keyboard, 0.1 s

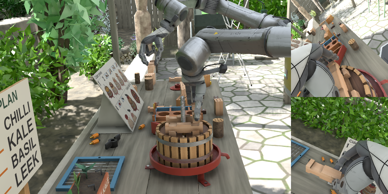R 6 294 1440, -3 96 -27, -99 0 11, 16, tips 16 36 133, 26 68 135, 7 68 134, -11 47 60. L 146 392 1098, 0 100 2, -10 2 -99, 104, tips 8 17 130, 25 -119 132, 7 -117 132, -12 -123 128. Base. Camera 602, -2 29 96, 100 7 0

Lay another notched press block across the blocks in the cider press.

R> d1 w1 x14 L> w1
